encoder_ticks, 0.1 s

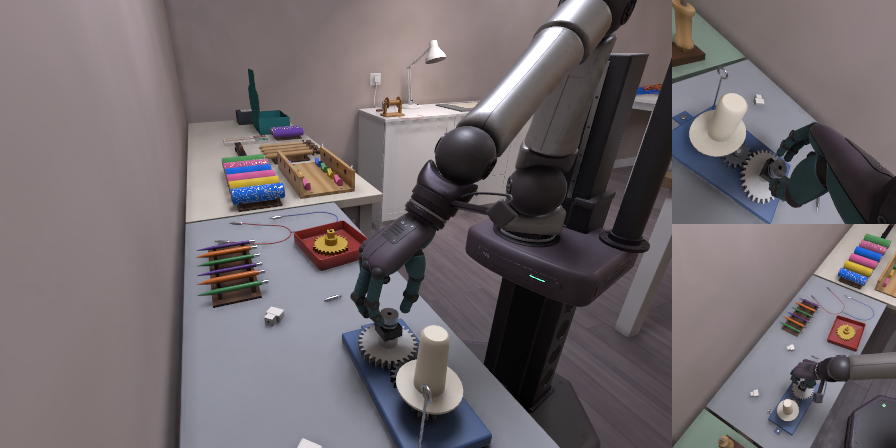R joints -38 16 -32 109 -11 24 31, 544 58 91, -1 0 -100, 98 -21 -1, 33, tips 15 23 125, 24 70 125, 7 70 126, -10 41 64, -22 40 58. Torso joints 531. Camera 858 360 435, -53 -73 -43, -81 59 -1
1612,2225,1680,3287,1917,2323,2398,33,15,23,125,24,70,125,7,70,126,-10,41,64,-22,40,58,531

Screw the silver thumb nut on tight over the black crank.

1878,2197,1916,3294,2151,2286,1949,32,15,24,125,24,70,125,7,71,126,-10,41,65,-21,39,59,531
